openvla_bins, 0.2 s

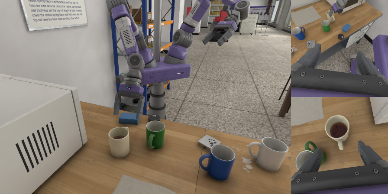R -77 73 731, -17 98 -7, -93 -13 34, 94. L 336 -277 872, -69 73 -4, -40 -33 85, 94. Camera 522, 0 -90 -44

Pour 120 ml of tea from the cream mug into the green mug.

130 134 135 135 128 130 255 128 128 128 128 128 128 255
